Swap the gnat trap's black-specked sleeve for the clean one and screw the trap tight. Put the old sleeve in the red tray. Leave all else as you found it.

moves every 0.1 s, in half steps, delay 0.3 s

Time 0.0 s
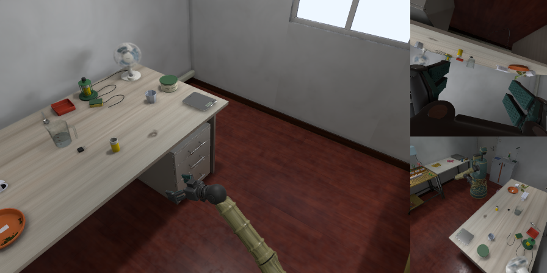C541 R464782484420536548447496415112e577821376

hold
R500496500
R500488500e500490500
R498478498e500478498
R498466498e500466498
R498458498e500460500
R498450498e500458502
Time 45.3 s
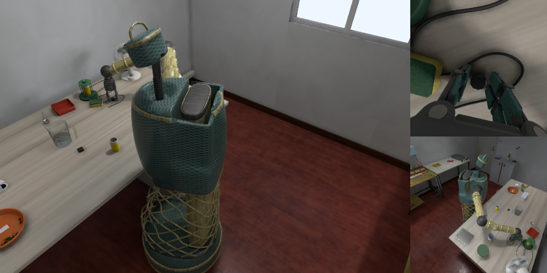C541 R322834746500600500596500529049e435732742

R500486498502496500500
R500472498500492500500
R500450498500488500500
R500430498500482500500
R500412498500478500500
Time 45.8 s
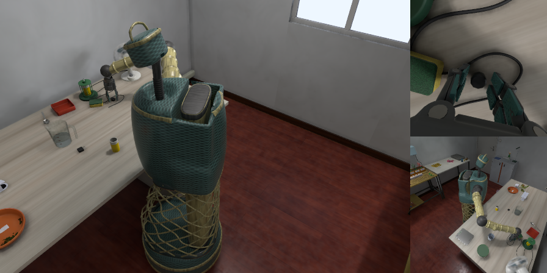C541 R322832746500600500595500531049e435732742

R500402498500474500500e522488501
R490404501500474498500e504490500
R476416505500474498503e484484497
R455434512500474498500
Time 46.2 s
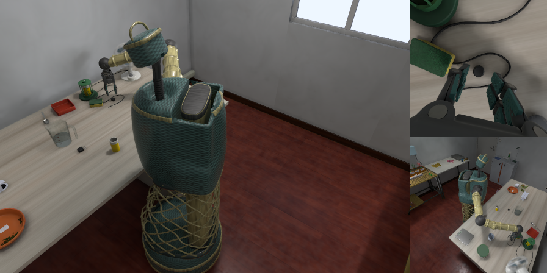C541 R322816746499600500589501545049e439730742

R437448517502474500505
R419458520502476500500
R411468523500476500500
R409474523500478500500
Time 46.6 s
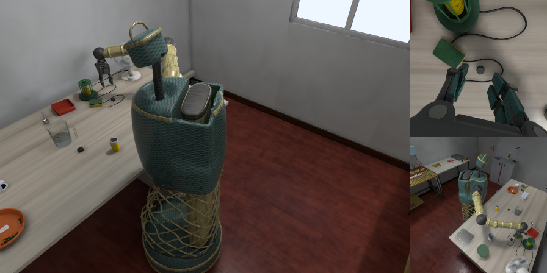C541 R315799748500600500578500562054e436726741

R413478524502478500503
R421486522502480500500
R427492520502482502500
R433500519502482502500
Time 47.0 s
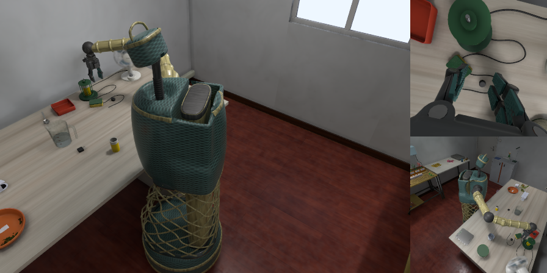C541 R296792753500600499566500575057e417720737

R437504517502484500500
R443506515502486500500
R451504512502488502500
R468502508502492502500
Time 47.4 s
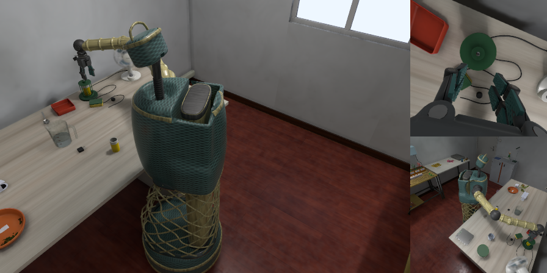C541 R280791758500600499555501584057e398719730

R480502505502494500500
hold
hold
R502498500
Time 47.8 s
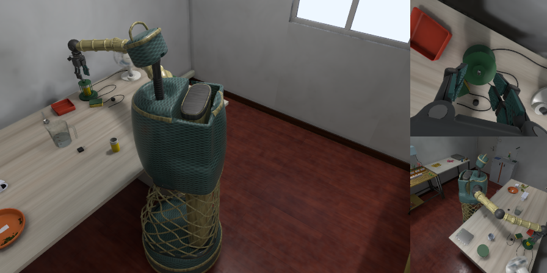C541 R271792761500600499548500588057e385721724

hold
R500502500500500500493
R500516500
R500530500500500500494
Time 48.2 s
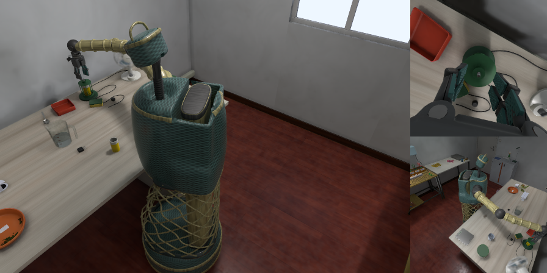C541 R270792761500600500547500588057e384722723

R500538498
R500538498
R500528498
R500518498
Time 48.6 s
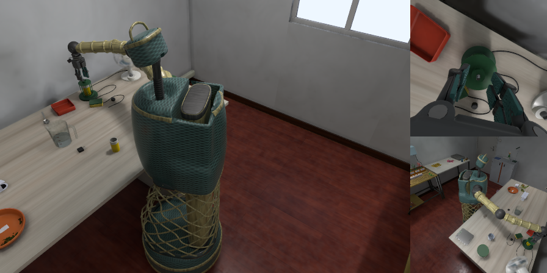C541 R270797761500600500547500588048e383723722

R500508498
R500502498
R500498498502500502460
R500498498500502502460
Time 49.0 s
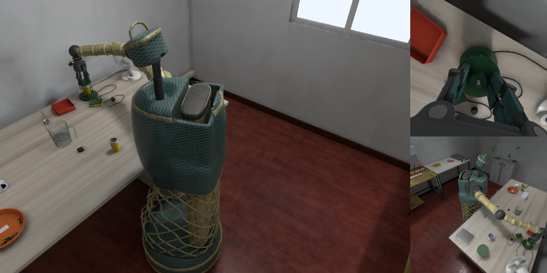C541 R270803761500600500547500588048e382727722

R502498500500502500460
R500500498500500500470
hold
hold
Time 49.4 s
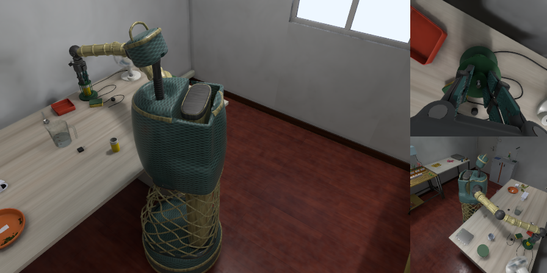C541 R270803761500600500547500588029e383726723

R500494498
R500486498
R500468500
R502452498
R502430498
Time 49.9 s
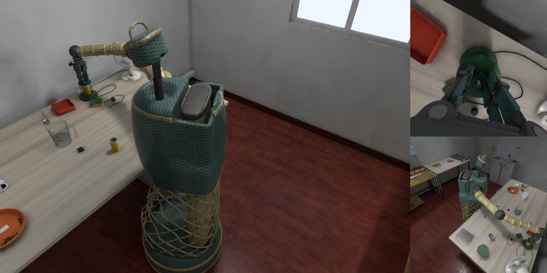C541 R270802761500600500547500588029e383726723

R500412498
R500400498
R500394494
R503400486
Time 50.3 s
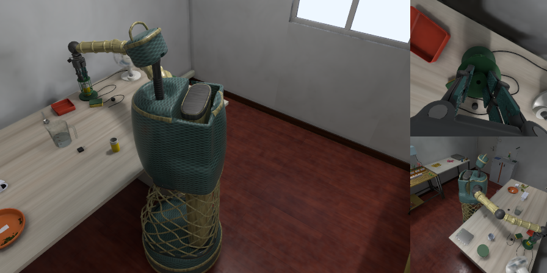C541 R270793761499600500547500588029e384722723

R505416472
R511440448
R516462425
R521484409
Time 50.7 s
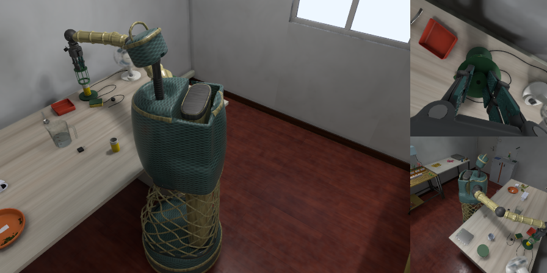C541 R270771760499600500547500588029e385713722

R521502397
R521522397
R521534399
R521548405
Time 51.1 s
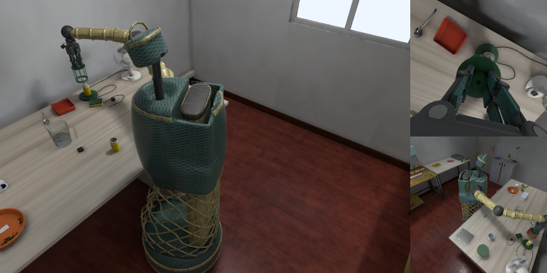C541 R273762745499600501547500588029e393707725

R521556407
R519560407
R519562409e502522506
R518566417
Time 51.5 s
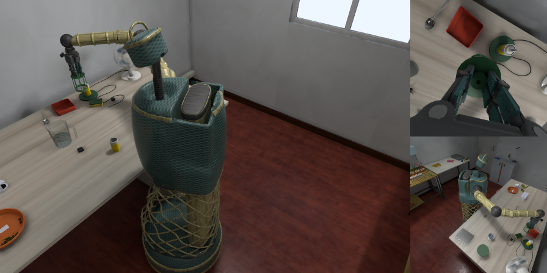C541 R278769724499600501547500588029e399708728

R514570429
R511576446
R506578466
R503572484
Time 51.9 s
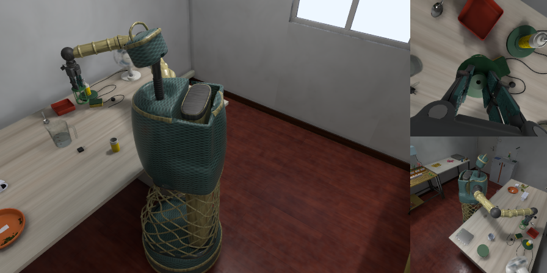C541 R282783705500600501547500588029e400711729

R502560494
R502544498
R500528498
R500514498
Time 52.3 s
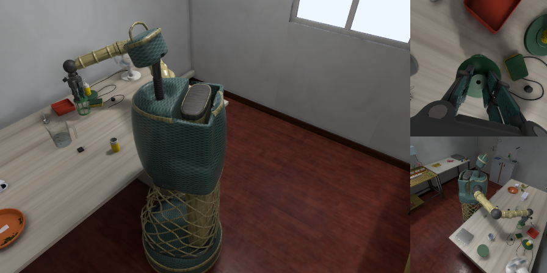C541 R283800697500600500547500588029e397716729

R500508500
hold
hold
R500502500
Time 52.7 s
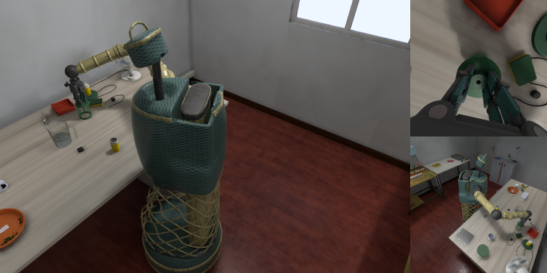C541 R283807697500600500547500588029e396718729

R500502500500500500519
hold
hold
hold
hold
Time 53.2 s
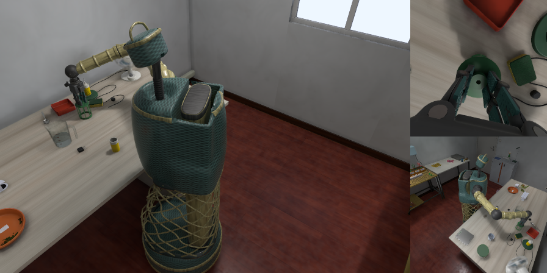C541 R283807697500600500547500588031e396718729

hold
R500492498
R500482500500500500504
R500466504502500502500
R500452508502500502515
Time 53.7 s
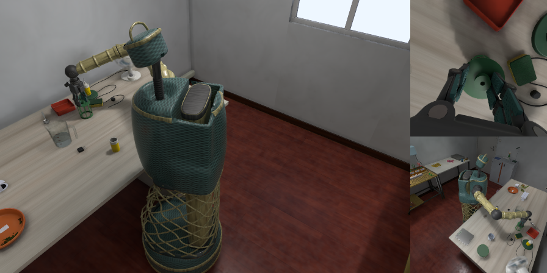C541 R283807697500600500547500588048e396719729

R497442522504502504500
R492440536506504506509
R489450554508506508500
R486464569509506511500
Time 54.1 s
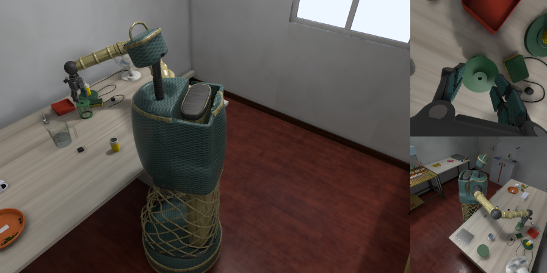C541 R283799699499600501547500588063e397716729

R484480581509506514500
R481490589511508517500
R481496589513508517500e519514511
R481498589513508517500
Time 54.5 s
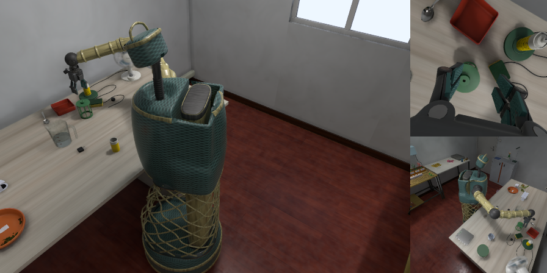C541 R281789712492599507551498586072e402713730

R481500589511508517500
R481498589511508517500
R481500589511508517500
R482502587511508519500
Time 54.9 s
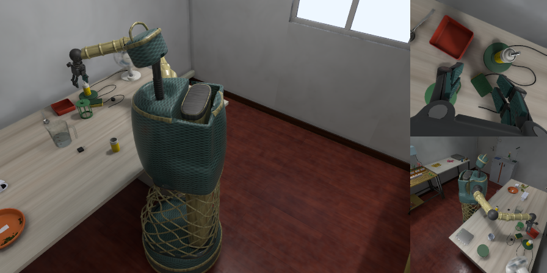C541 R276789735479596517557498582072e407716733

R484508577509506516500
R489512564509506512500
R492512542508504508500
R495508522504502506500
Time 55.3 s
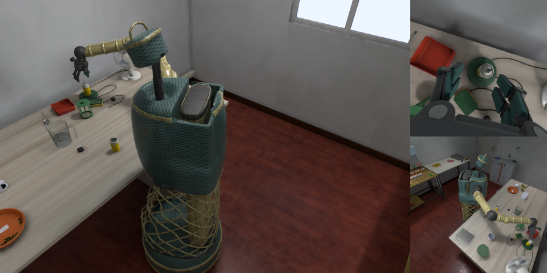C541 R272789752470592524562499579072e409717734

R498504508
hold
hold
hold
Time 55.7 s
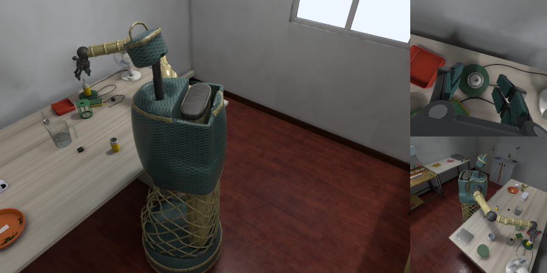C541 R271791761465589528563500577072e409719734

R500510498
R500526498500500500497
R500544498
R500554498
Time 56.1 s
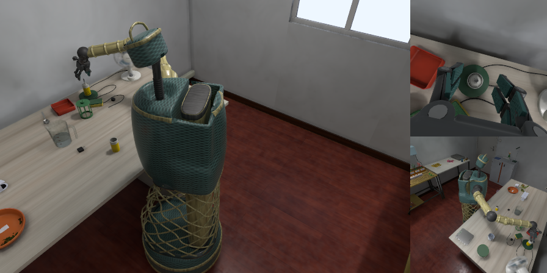C541 R271792761465589528563500577072e409719734

R502554498e496524502
R502548498
R502540498
R500528498502500502497
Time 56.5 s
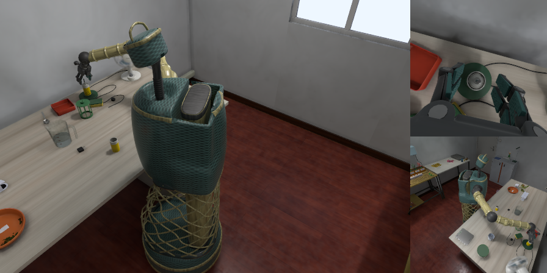C541 R271803760466589528563500577069e408723734

R500518498
R502512498500500500500
R500506498
hold
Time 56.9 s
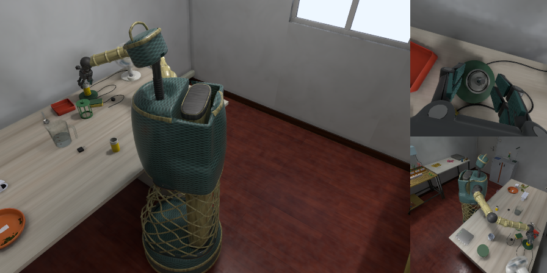C541 R271810761465589529564500577066e407725734

hold
R502498498500500500480
hold
hold
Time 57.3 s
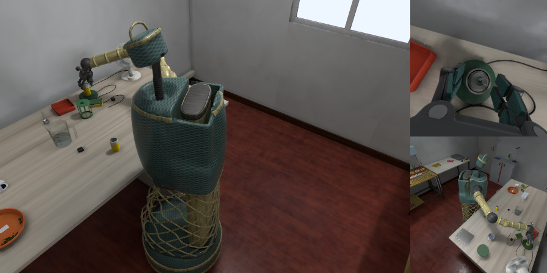C541 R271812760465589529564500577066e407726734

hold
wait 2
R500492498
R500484498
R500468498
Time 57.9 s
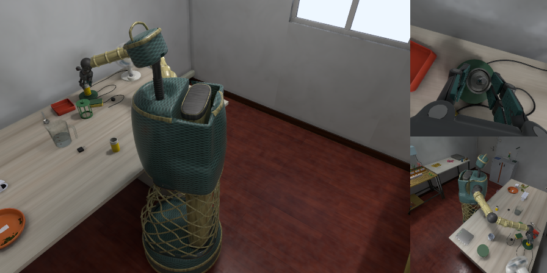C541 R271812760465589529564500577047e407726734

R500452498
R500430498
R500416498
R500406498
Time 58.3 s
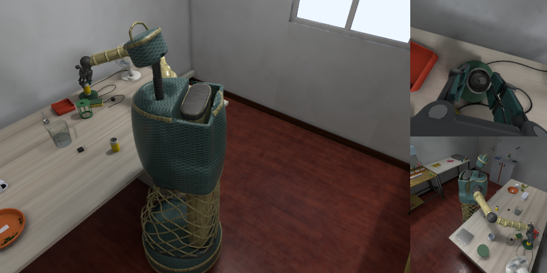C541 R271807760465589529564500577047e408725735

R500404498
R494406492500498500500e504474496
R489416483e494482496
R474438467500496498500e479482489
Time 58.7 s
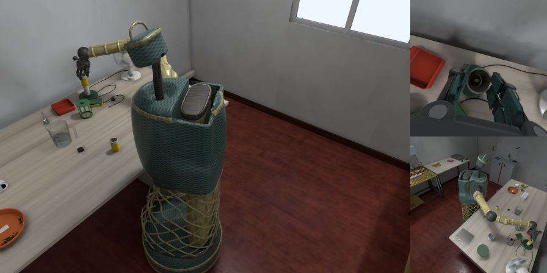C541 R271789760465589529563500577047e410719735

R459458450500492498500e463478482
R443478431500490500500
R436492419500488500500
R434504415500486500500
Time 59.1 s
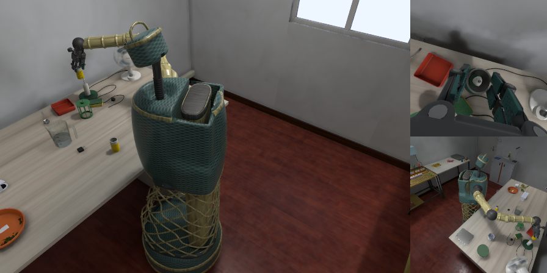C541 R266772754464589527560500580047e407713732

R434512417500486500500
R440526425502488500500
R445542431502490502500
R451564437500492502500
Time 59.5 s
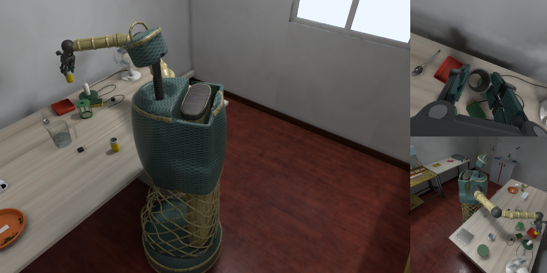C541 R253772738462590524553500585047e397711728

R455576444500492502500
R462586454500492500500
R472588463500494500500e465544484
R483588475500496502500
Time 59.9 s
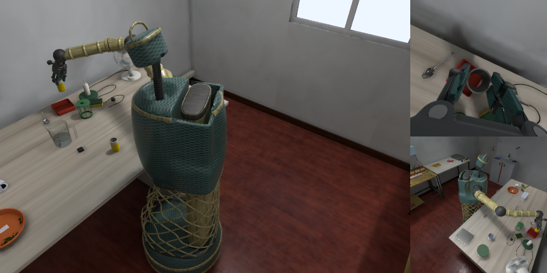C541 R241783724461589522547500588047e384713721

R491586488
R496576496
R500562498500498500500
R502544498
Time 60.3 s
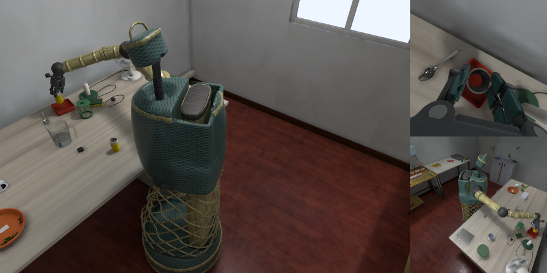C541 R235803717460589520544500590047e376721717

R502528498
R500516498
R500508500
hold
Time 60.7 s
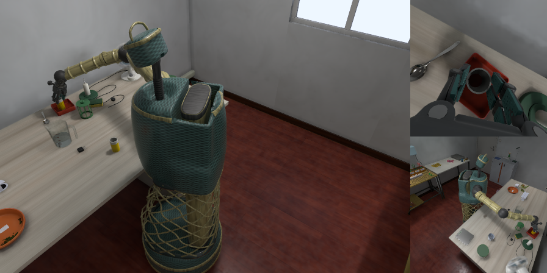C541 R235815716459589519543500590047e373727716

hold
R502504500
R502502500500500500520
R502500500
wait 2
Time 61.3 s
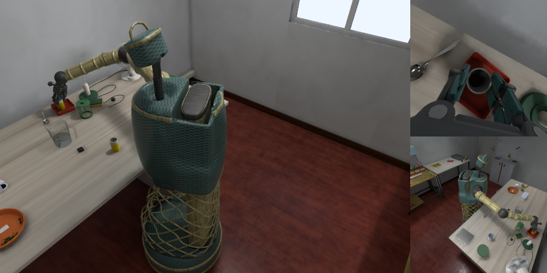C541 R235816716459589520543500590047e373728716

hold
hold
hold
R500488500
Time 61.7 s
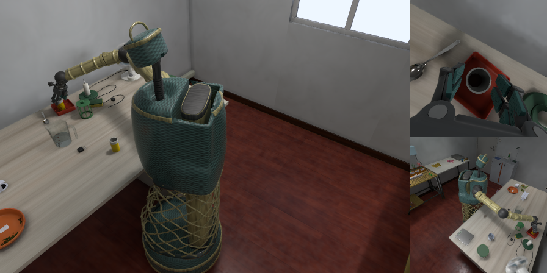C541 R235816716459589520543500590067e373728716

R500476498
R502456494
R507440490500500500503
R515422481
R526416467500498498504
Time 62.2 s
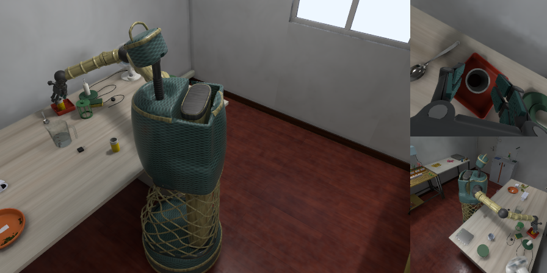C541 R235814717459589520543500590067e374727716

R536422454
R547434442500498498500
R556454431498496498500e539476520
R562472425498496498500
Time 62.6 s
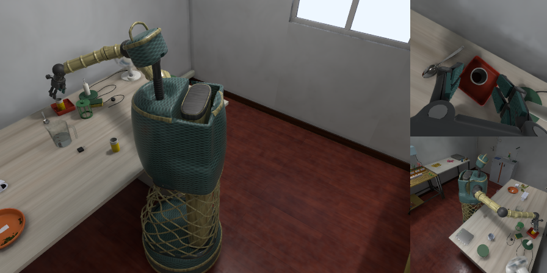C541 R238799712459589519542500591072e378719718

R566488419500496498500
R568496415500496498500
R571500412498496498500
R571500412498496498500
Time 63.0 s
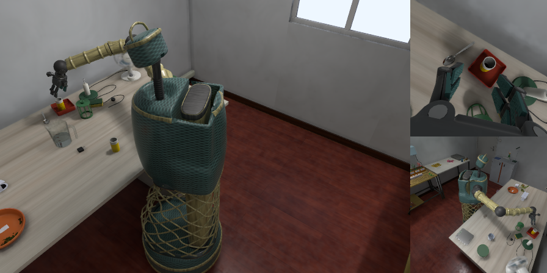C541 R250788698459589518540500591071e387712722

R571500414498494498500e520496509
R571502414e514498507
R571502414498496496500e508494502
R571500412498494496500e506490500
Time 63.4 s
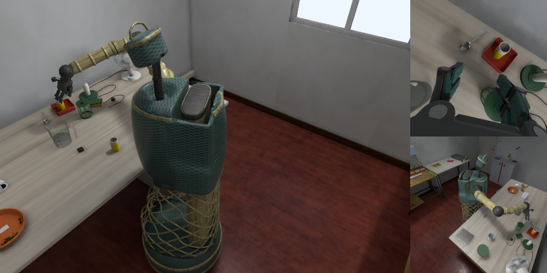C541 R265788680459590517538500593072e393709725

R571500412e502488498
R571502414500496498500e496490496
R571502414500494498500
R571502412498494498500
